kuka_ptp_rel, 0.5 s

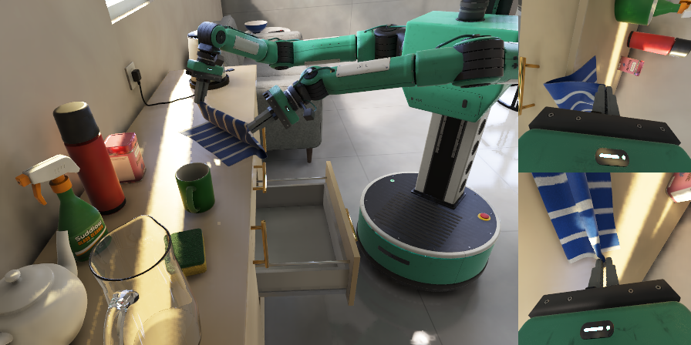R joints 80 57 -52 69 68 -91 -79, 729 -564 894, 40 -4 -91, 91 -8 41, 6. L joints 105 -12 -109 63 53 -40 -15, 749 -284 887, 76 -45 -47, 41 -24 88, 2. Torso joints 408. Camera 1320 363 1318, -55 -62 -56, -71 70 -7

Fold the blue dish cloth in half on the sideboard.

R: PTP_REL {A1 -0.02, A2 -0.26, A3 -0.07, A4 -0.37, A5 -0.12, A6 0.18, A7 -0.11}
R: GRIP(0.4)
L: PTP_REL {A1 -0.24, A2 -0.09, A3 -0.07, A4 -0.40, A5 -0.11, A6 0.46, A7 -0.38}
L: GRIP(0.5)
